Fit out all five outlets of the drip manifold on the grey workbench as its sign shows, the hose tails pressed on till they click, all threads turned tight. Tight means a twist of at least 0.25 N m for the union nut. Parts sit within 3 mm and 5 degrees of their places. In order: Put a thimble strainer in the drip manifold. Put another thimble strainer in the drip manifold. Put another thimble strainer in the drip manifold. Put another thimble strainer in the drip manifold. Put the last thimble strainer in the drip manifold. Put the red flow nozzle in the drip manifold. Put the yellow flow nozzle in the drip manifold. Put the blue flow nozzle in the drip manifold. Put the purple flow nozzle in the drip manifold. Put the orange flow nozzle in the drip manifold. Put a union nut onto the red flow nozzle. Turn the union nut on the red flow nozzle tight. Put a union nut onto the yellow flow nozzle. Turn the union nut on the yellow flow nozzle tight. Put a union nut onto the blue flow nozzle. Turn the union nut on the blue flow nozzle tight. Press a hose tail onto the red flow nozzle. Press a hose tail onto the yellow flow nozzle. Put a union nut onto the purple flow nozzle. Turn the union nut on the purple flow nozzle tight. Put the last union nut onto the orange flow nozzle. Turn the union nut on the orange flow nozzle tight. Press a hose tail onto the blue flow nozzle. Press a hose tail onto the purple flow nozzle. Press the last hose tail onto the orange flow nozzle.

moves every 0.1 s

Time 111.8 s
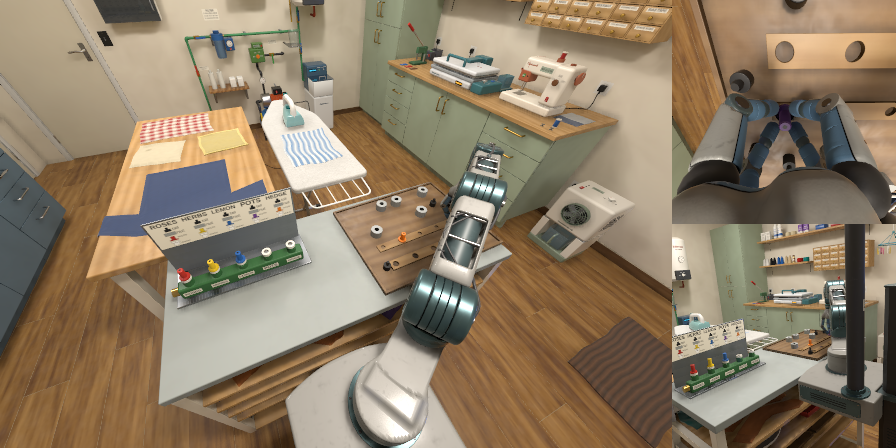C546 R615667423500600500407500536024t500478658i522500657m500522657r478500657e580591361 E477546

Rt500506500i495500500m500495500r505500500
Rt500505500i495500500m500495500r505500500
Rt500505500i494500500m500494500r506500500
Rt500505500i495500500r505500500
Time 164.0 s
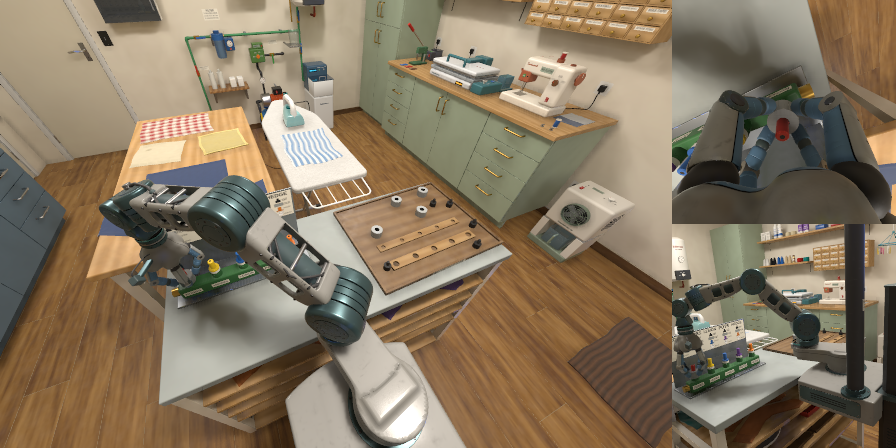C546 R391653348499600500435499576035t500473657i526500657m500526658r472500657e457570325 E477546

R503499501500521500500
R503499501500520500500
R503499500499521500500
R503499500499521500500
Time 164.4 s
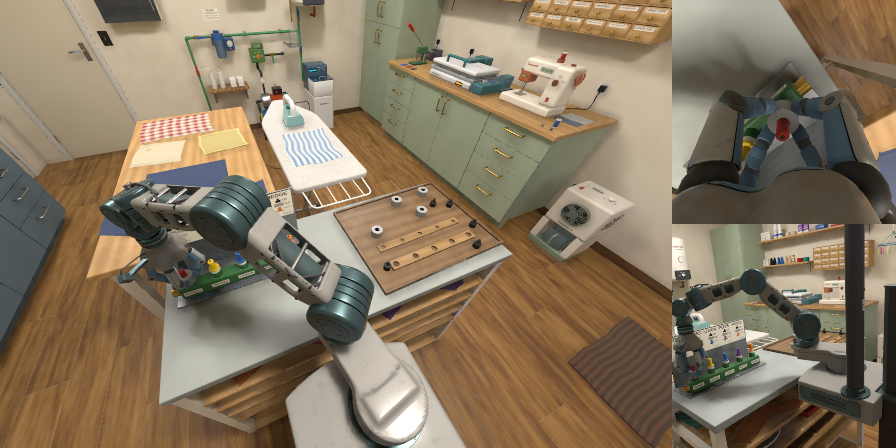C546 R391653348499600500456499590035t500473657i526500657m500526658r472500657e458570325 E477546

R503499500500521500500
R503499500500518499500
R503499500500513499500
R501499500500498500500
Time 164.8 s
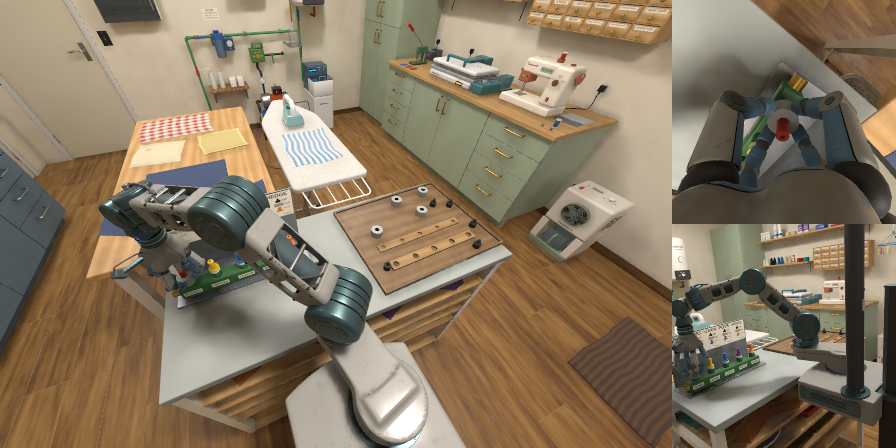C546 R391653348500600501478499598035t500473657i526500657m500526658r472500657e457569324 E477546

hold
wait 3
Rt500511495i483500492m500482491r518500492
R501499500500499500500t500504499i494500498m500494498r506500498
Rt500499500i501500500m500501500r499500500
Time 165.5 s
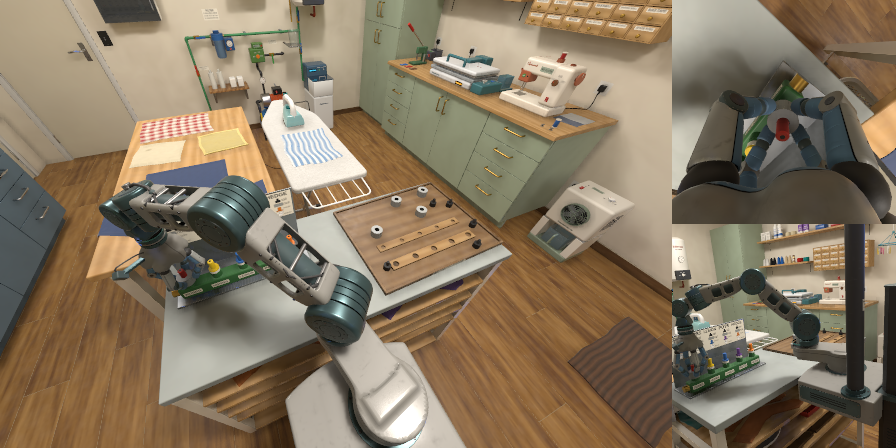C546 R391653348499600501473499596036t500472657i526500657m500527658r471500658e457570324 E477546

R501497500500500500500t500497500i503500500m500503500r497500500
R501489500t500495500i505500500m500505500r495500500
R502479500t500500499i499500500m500500499r500500499
R507469502t500495500i506500500m500507500r494500500
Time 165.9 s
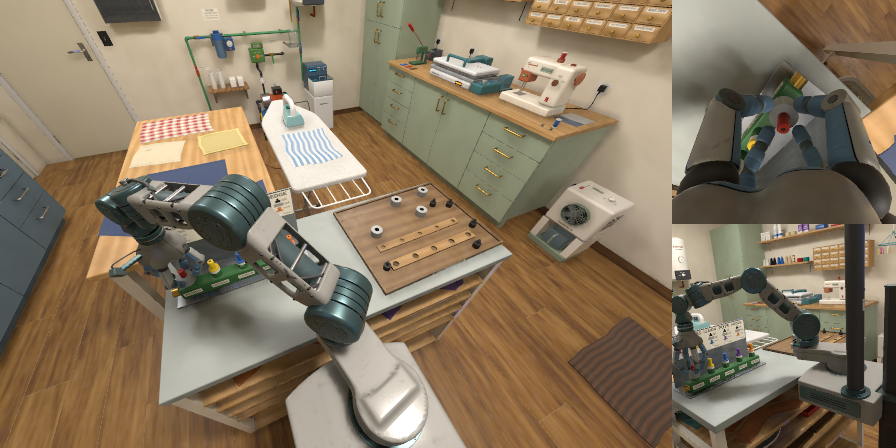C546 R391649348499600501473499596043t500468657i530500657m500531658r468500658e458568324 E477546

R516466506i506500500r496500500
R531476513m500506500
R545490519t500498500
R552498523
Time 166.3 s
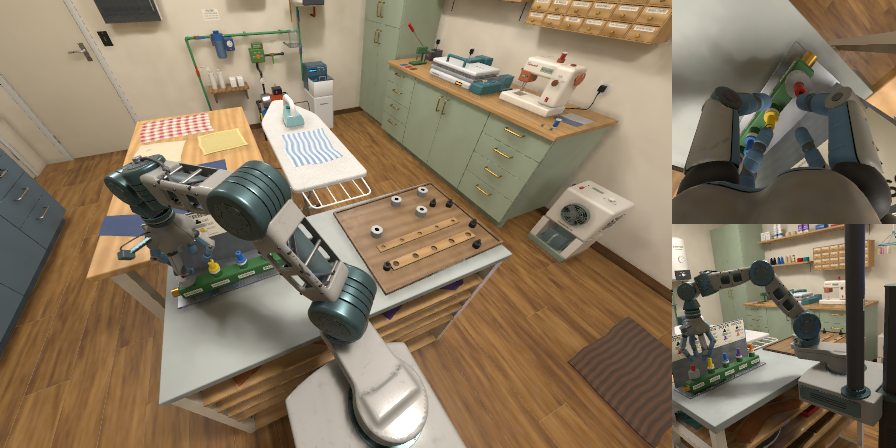C546 R403639353499600501473499596053t500464657i535500657m500536658r464500658e469562325 E477546

R552500522i501500500
R552501521
R552501522
R552501523
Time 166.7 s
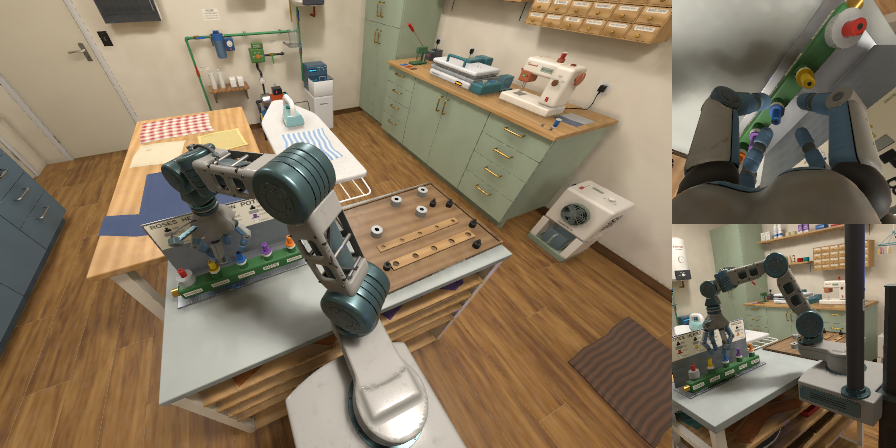C546 R425639362499600501473499596054t500464657i536500657m500537658r464500658e486556327 E477546

R552501522
R551501521
R551501522
R551501522500497500500
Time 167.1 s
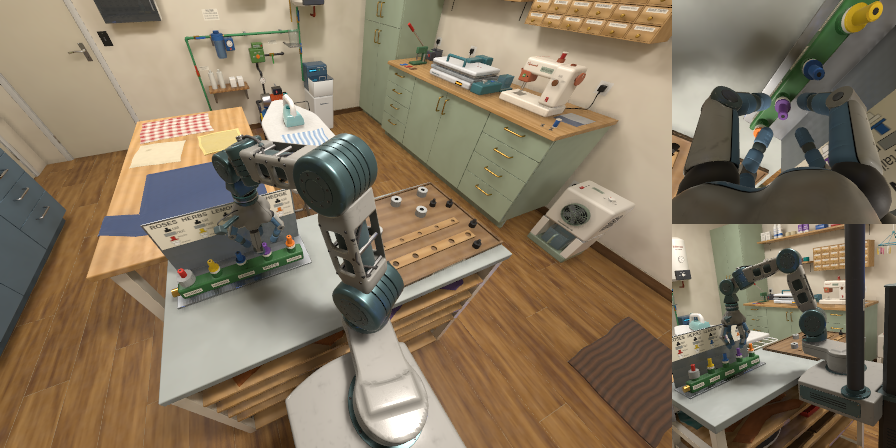C546 R446640371499600501473499596054t500464657i536500657m500537658r464500658e501553328 E477546

R552501522500494500500e533498504
R552501522500493499500
R552501522500492499500
R551502522500491500500
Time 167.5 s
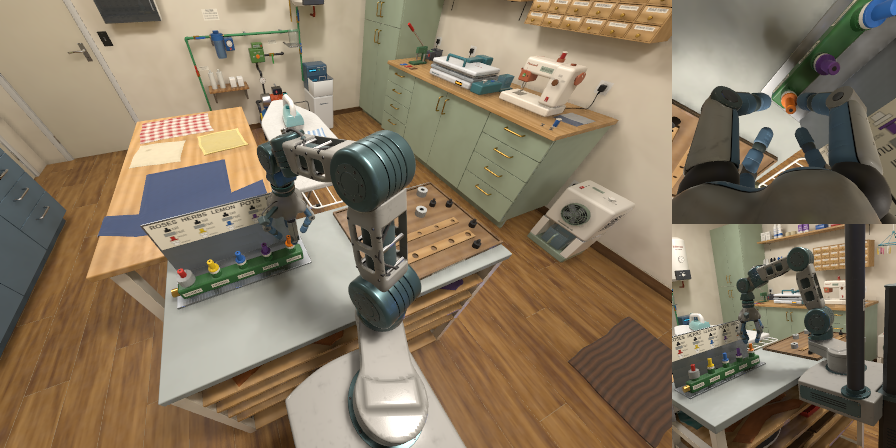C546 R468640381499600501464499593054t500464657i536500657m500537658r464500658e514552329 E477546

R551502522500491500500
R552502523500492500500
R551502522500492499500
R551503522500491499500
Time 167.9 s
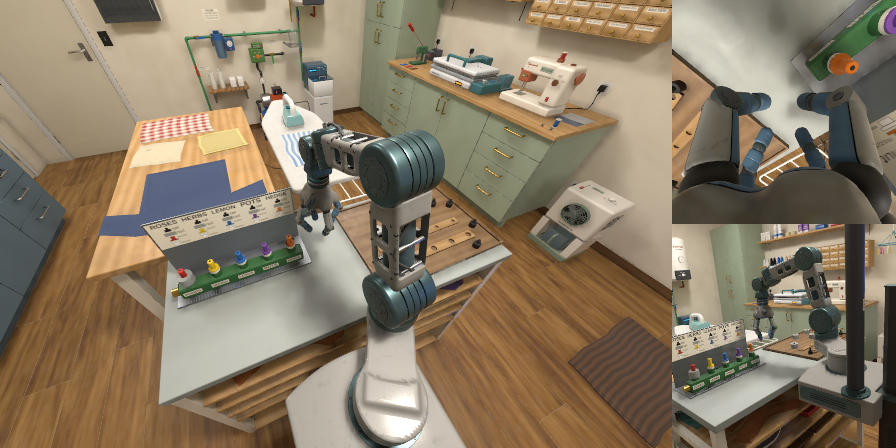C546 R487641389498600500454499589054t500464657i536500657m500537658r464500658e524552330 E477546

R551504523501491499500
R551505524501491500500
R551506523500492500500
R550507523500492500500
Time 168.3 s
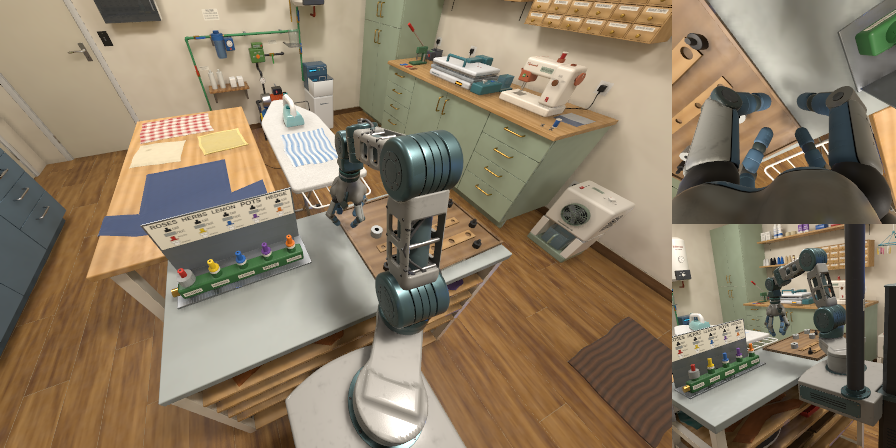C546 R511643399498600500441499581054t500464657i536500657m500537658r464500658e532553334 E477546

R550507524500491499500
R550507524501491499500
R550507524501491500500
R550507523501491500500
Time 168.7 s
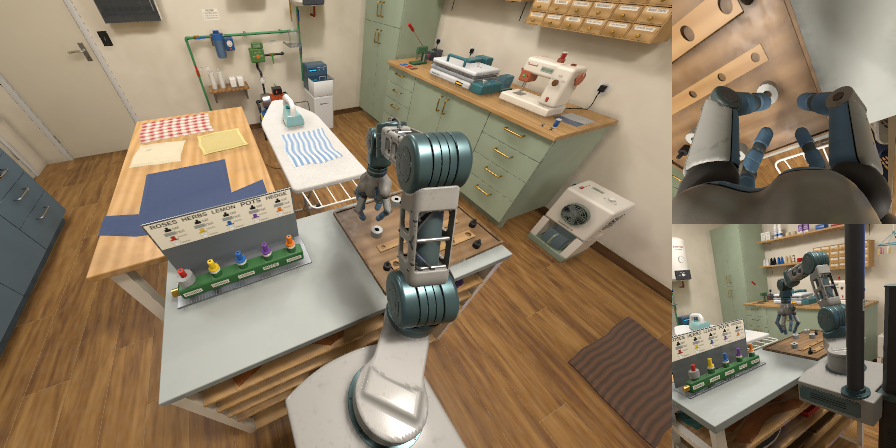C546 R530646408499600500432499574054t500464657i536500657m500537658r464500658e540557341 E477546

R550507524500492499500
R550507524501492499500
R550507524501491500500
R551507523501491500500
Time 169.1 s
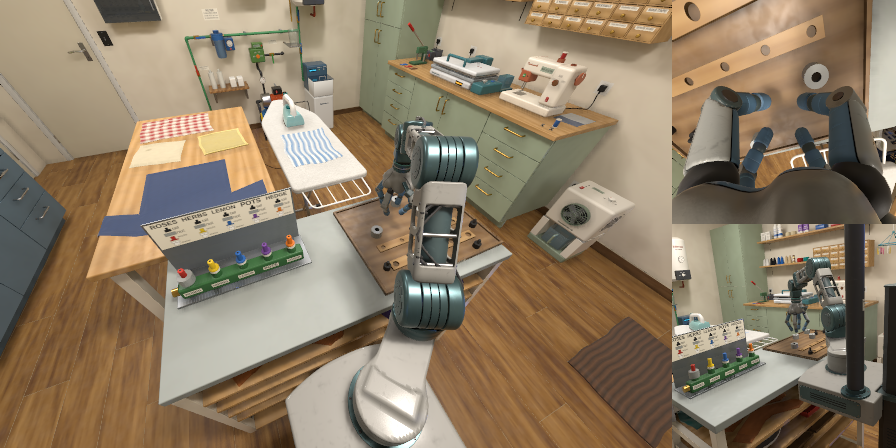C546 R551649418499600500424499564054t500464657i536500657m500537658r464500658e549563350 E477546

R550508524501491499500
R550508524501492499500
R549507523501492500500
R543506520500491500500
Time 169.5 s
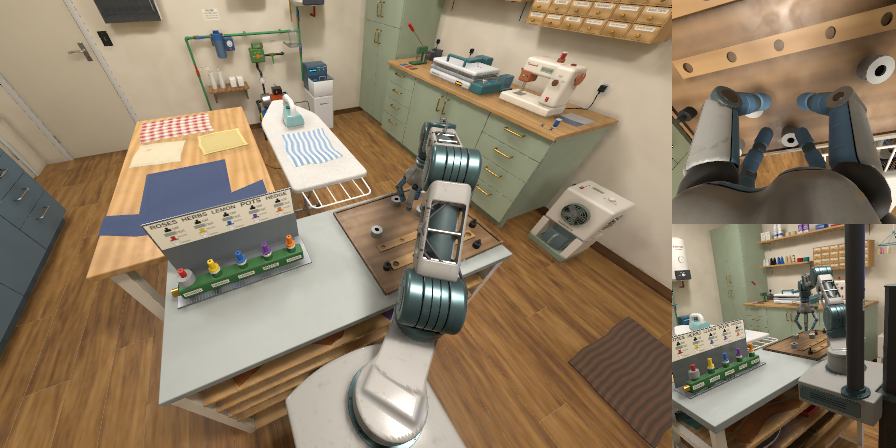C546 R572652428499600500416499554054t500464657i536500657m500537658r464500658e559574360 E477546

R534505516500491499500
R521503512501491499500
R513501508501492499500
R507500504501493500500
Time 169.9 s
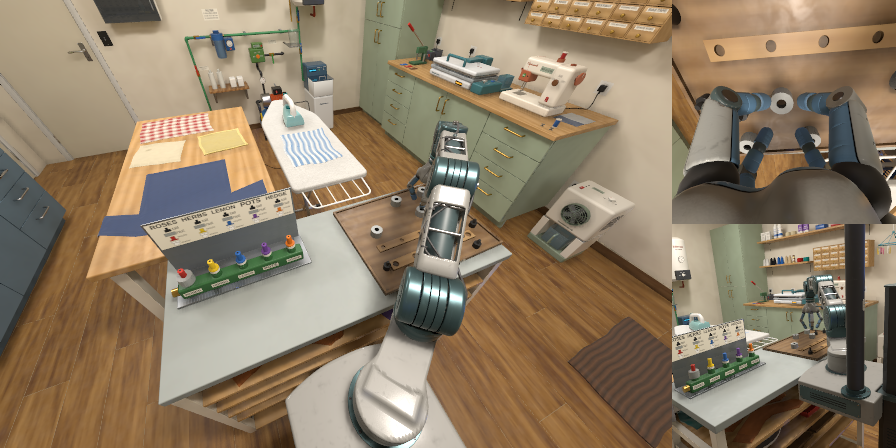C546 R585654434499600500409499541054t500464657i536500657m500537658r464500658e564584365 E477546

R502500502501494500500
hold
hold
hold
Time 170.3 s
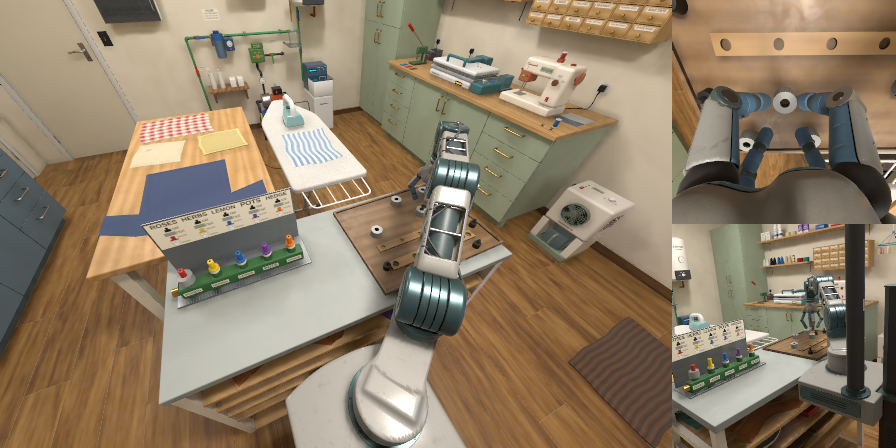C546 R586654434499600501407499536054t500464657i536500657m500537658r464500658e564584365 E477546

hold
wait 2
R499501499
hold
hold
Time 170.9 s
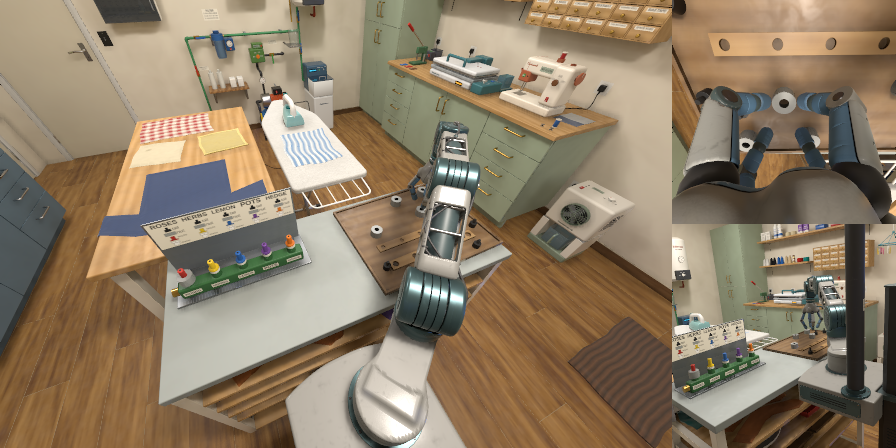C546 R586654434499600501407499537054t500464657i536500657m500537658r464500658e564584365 E477546

hold
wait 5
R500510500499500499500
R500520500
R499528500499500499500
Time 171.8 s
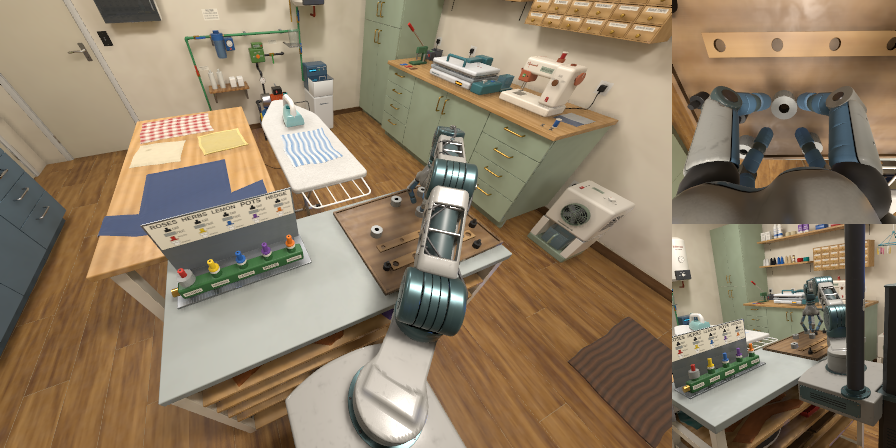C546 R586660434500600500407500537054t500464657i536500657m500537658r464500658e564585366 E477546

R500527500i499500500m500499500r501500500e503508502
R500520500t500504499i493500498m500492498r508500498e504508500
R501512500t500501500i499500500m500499500r501500500e502504500
Rt500506498i491500497m500491497r509500497
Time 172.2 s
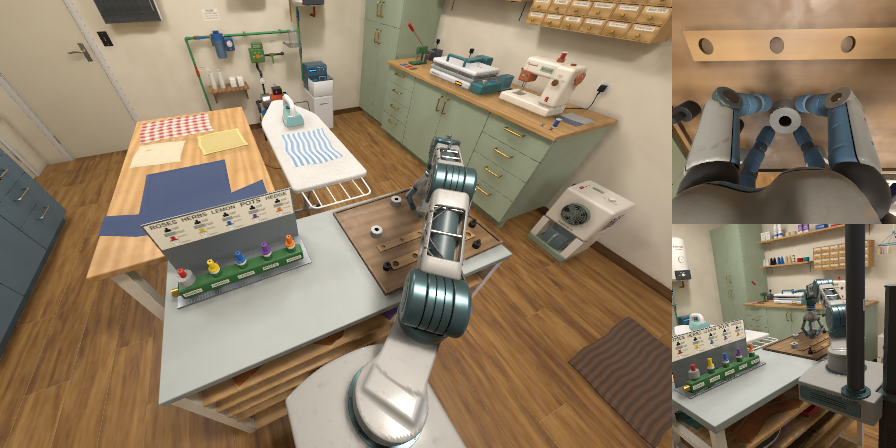C546 R586667434500600500407500537048t500466657i533500657m500533657r467500657e565588367 E477546

R499501500t500499501i502500501m500502501r498500501
Rt500499501
Rt500502501i499500501m500498501r502500501
Rt500504500
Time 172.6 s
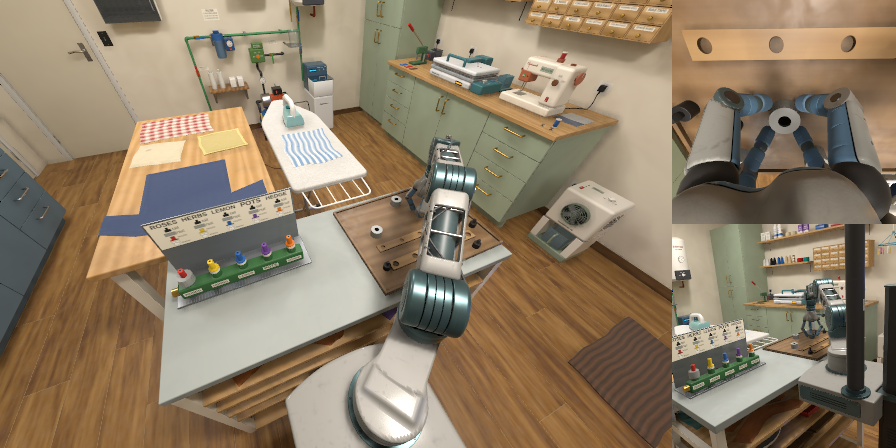C546 R586667434500600500407500537045t500468657i532500657m500532657r469500657e565588367 E477546

Rt500505500i496500500m500495500r505500500
Rt500505500i496500500m500496500r504500500
Rt500505500i496500500m500496500r504500500
Rt500501500i499500500m500499500r501500500
Rt500505497i491500496m500490496r510500496
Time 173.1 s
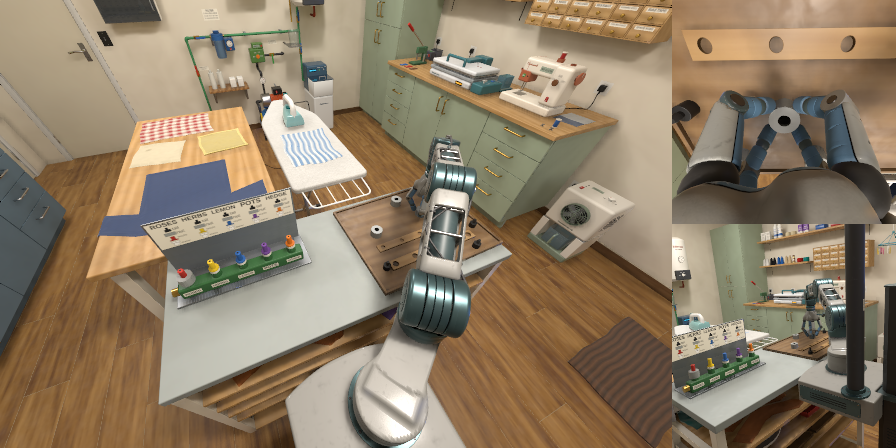C546 R586667434500600500407500537038t500471658i529500658m500529658r472500658e565588367 E477546

Rt500511494i483500492m500481491r518500491
Rt500515493i478500489m500477488r523500488
Rt500514494i479500490m500478489r522500489
Rr521500490
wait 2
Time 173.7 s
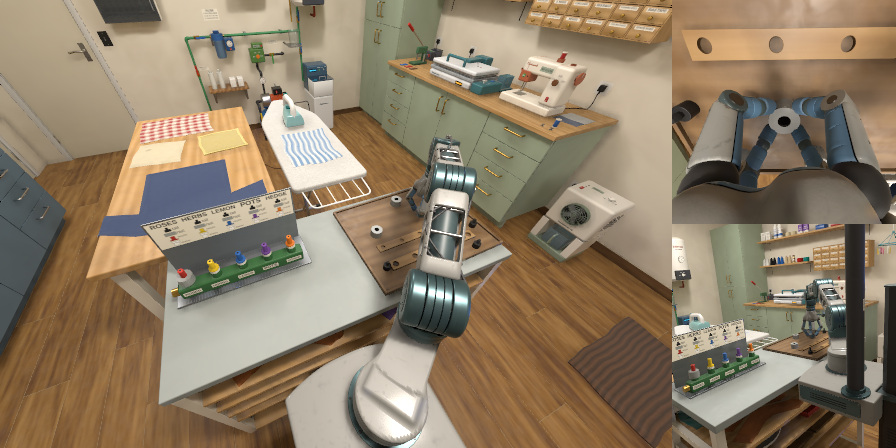C546 R586667434500600500407500537035t500473656i528500656m500527657r474500657e565588367 E477546

R500490500
R499478500
R494466497
R486461494
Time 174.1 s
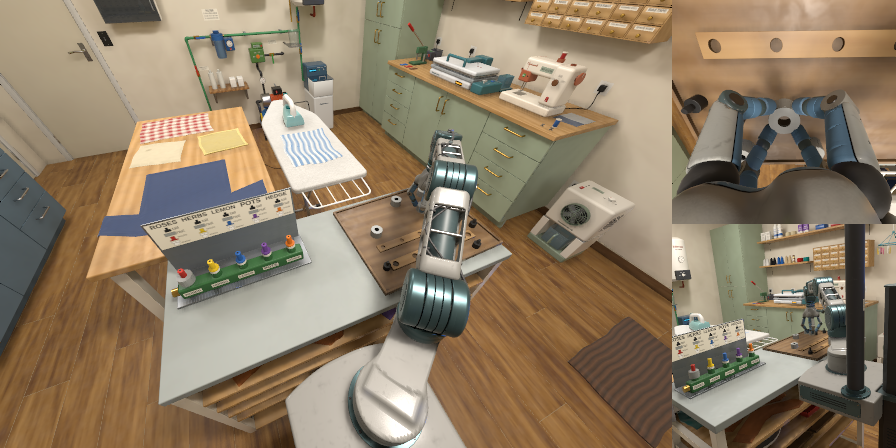C546 R585659434500600500407500537035t500473656i528500656m500527657r474500657e564584365 E477546

R472466488
R460475483
R453484479500499500500
R451489478500498500500
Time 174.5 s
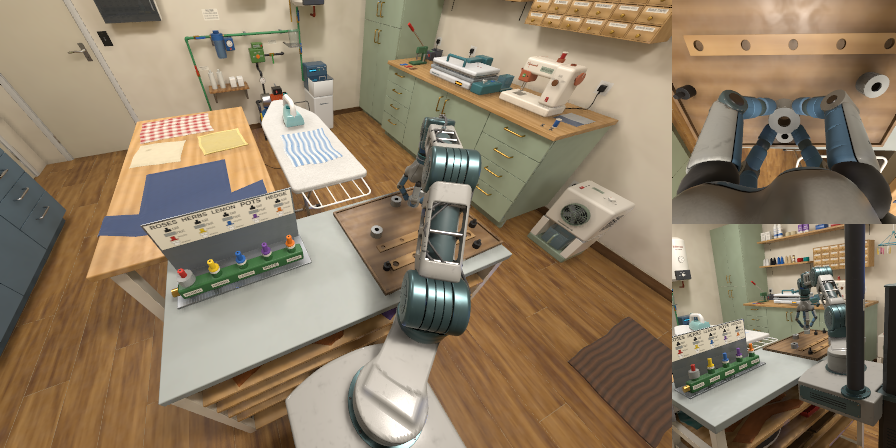C546 R570648427501600500407500536035t500473656i528500656m500527657r474500657e556571357 E477546

R451491477499495501500
R451491478499492501500
R451492478499491500500e483485480
R450492478499491500500
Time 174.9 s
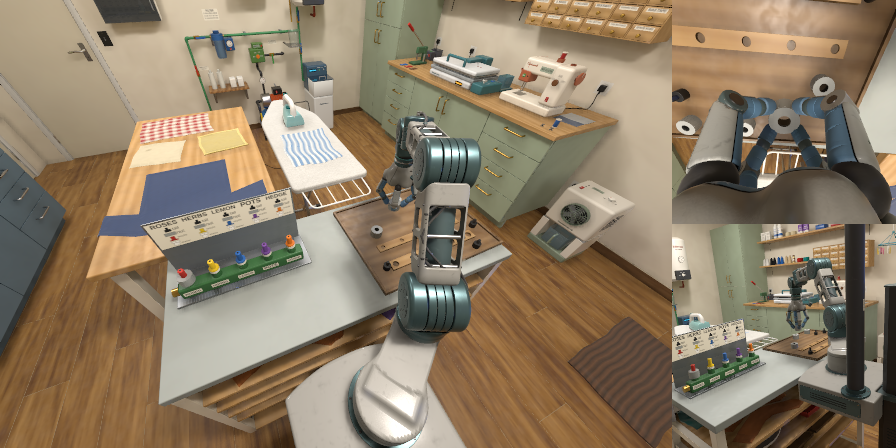C546 R550645418501600500404501527035t500473656i528500656m500527657r474500657e548562348 E477546

R450491478499491501500
R450491478499491501500
R450492478500491500500
R451492478500491500500
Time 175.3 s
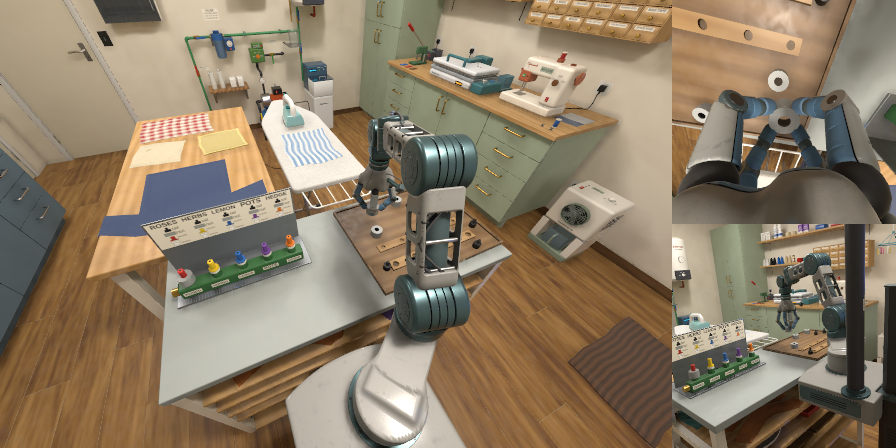C546 R529641409501600500401501515035t500473656i528500656m500527657r474500657e540557340 E477546

R451491478499492500500
R451491478499492501500
R451491478499491501500
R451491478500491500500
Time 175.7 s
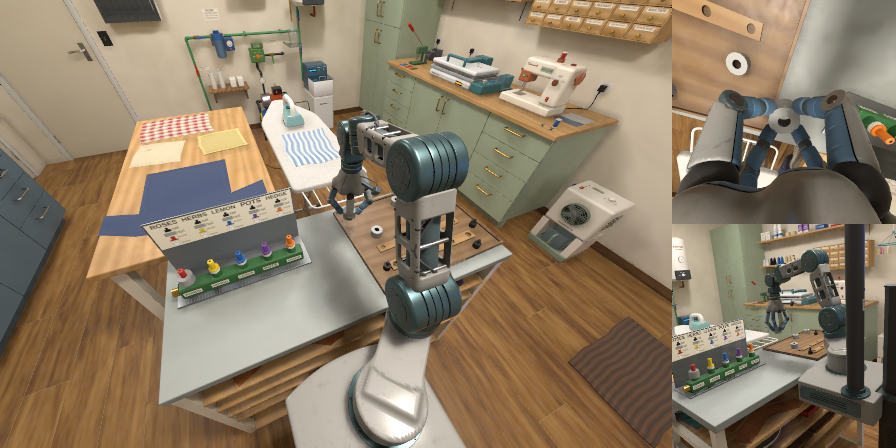C546 R508637400500600500400500502035t500473656i528500656m500527657r474500657e533554335 E477546

R450492478500491500500
R450494478499491500500
R451495478499491500500
R450495478500491501500
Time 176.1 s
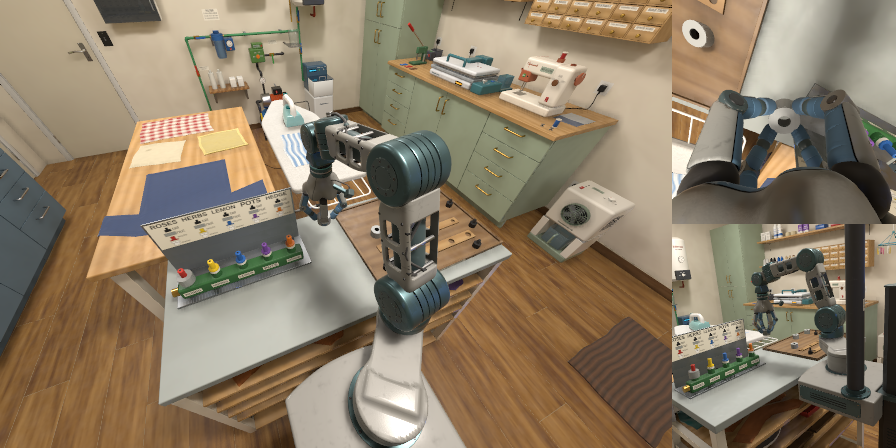C546 R487635391501600500401501489035t500473656i528500656m500527657r474500657e525553332 E477546

R450496478500491501500
R450498478500491500500
R450500478500491500500
R450500478500491501500e476505503
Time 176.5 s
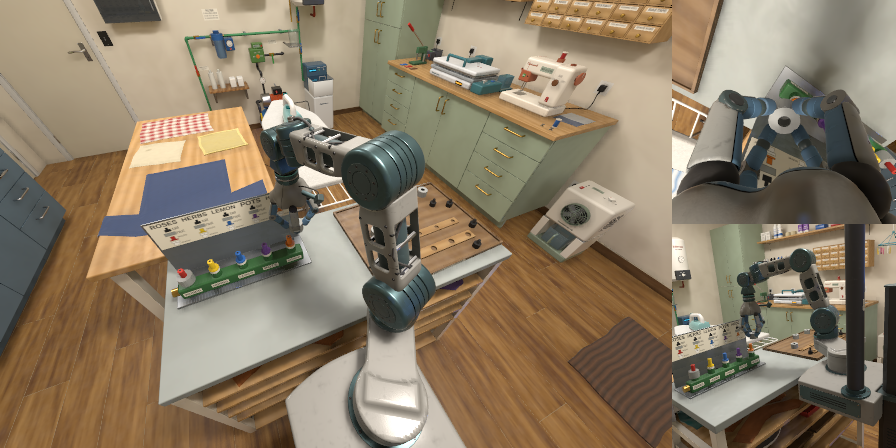C546 R466634381501600500403501477035t500473656i528500656m500527657r474500657e515554331 E477546

R451499477499492501500
R451500478499492500500
R449500478500491500500
R449500478500491500500
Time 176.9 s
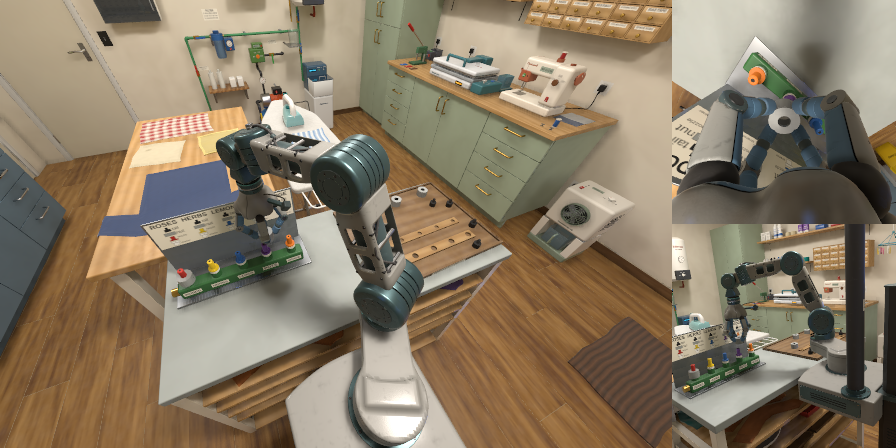C546 R448634373501600499406500466035t500473656i528500656m500527657r474500657e503556332 E477546

R451500478500491501500
R452500478500491501500
R454500479500491501500
R458500481500492500500
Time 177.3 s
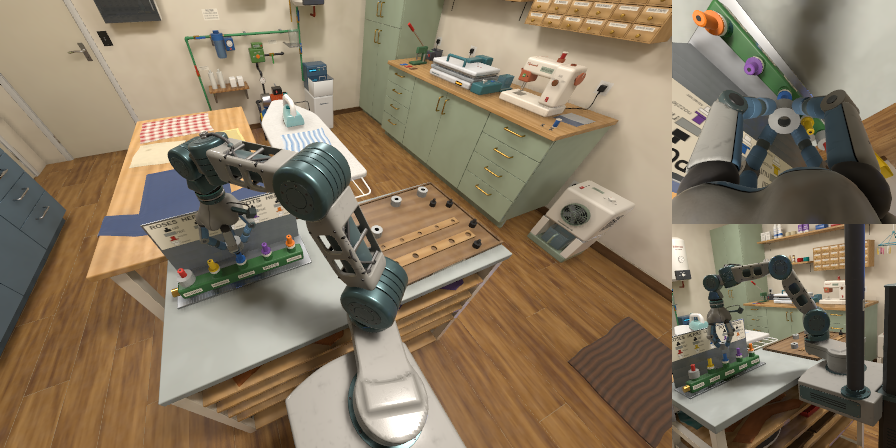C546 R425633363500600499412500453035t500473656i528500656m500527657r474500657e489559331 E477546

R463500484500492500500
R468502486500493501500t500512495
R476506489
R484511493
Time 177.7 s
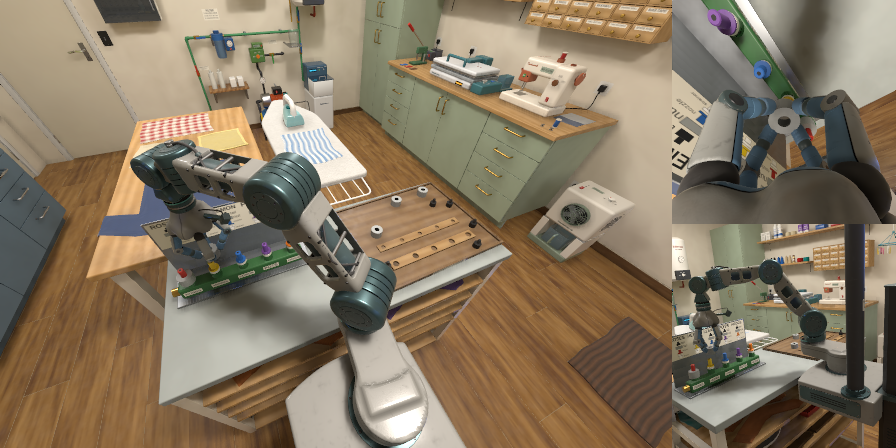C546 R411634357500600499417500445035t500473656i528500656m500527657r474500657e478563330 E477546

R491515496
R497517498500500500500
R500515499
R501511500
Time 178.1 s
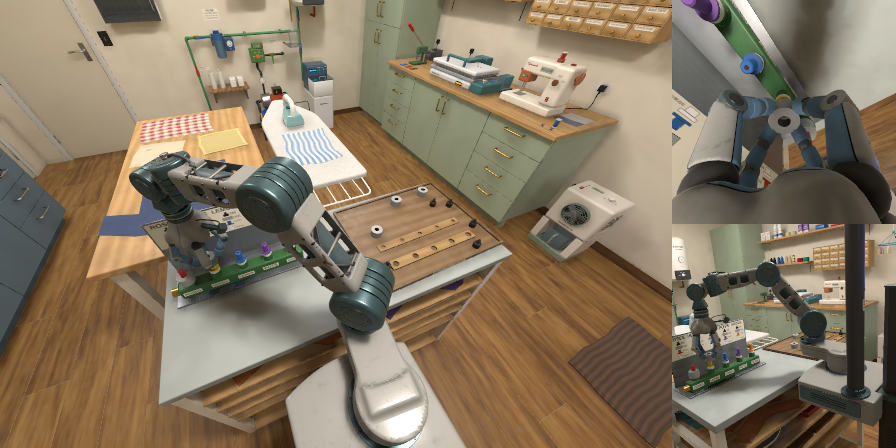C546 R409641356500600499417500445035t500473656i528500656m500527657r474500657e475564330 E477546

R501506501
hold
hold
R500500500
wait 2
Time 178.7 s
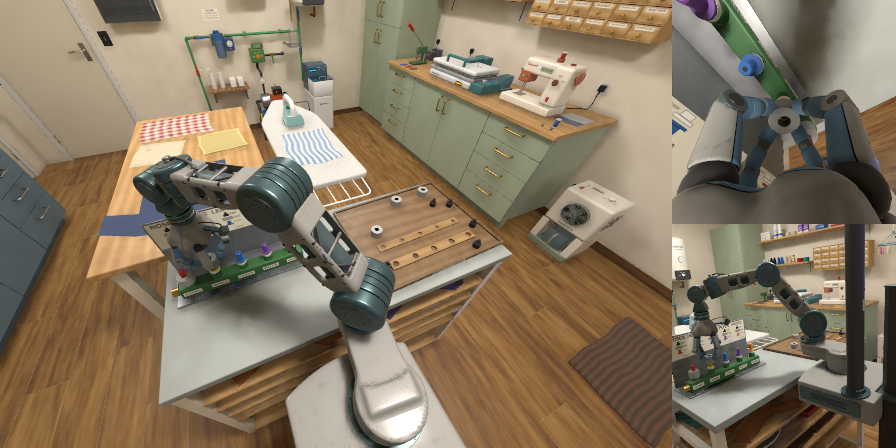C546 R409643356500600499417500445035t500473656i528500656m500527657r474500657e475565330 E477546

R500500500
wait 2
R500509500
R499518500
R499519500
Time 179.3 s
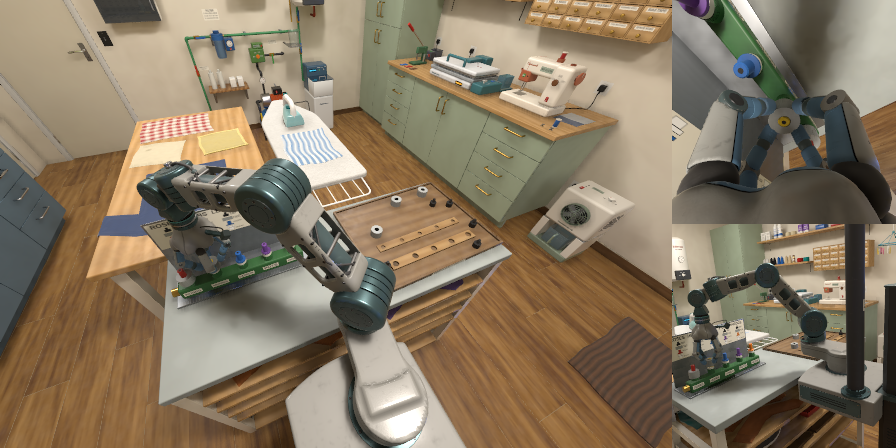C546 R409648356500600499417500445035t500473656i528500656m500527657r474500657e474565330 E477546

R500514500
R501509500
R500506500
hold
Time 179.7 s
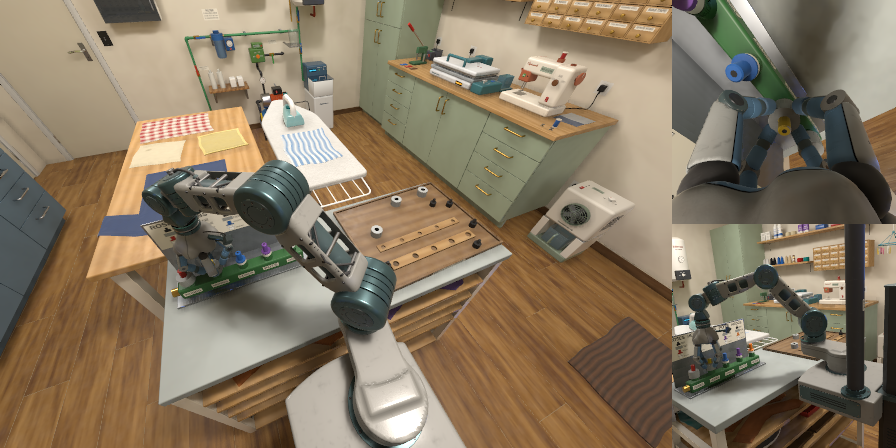C546 R409651356500600499417500445035t500473656i528500656m500527657r474500657e473566331 E477546

hold
R500501500500522500500
R500501500500545500500e500501501
R500501500500556500500
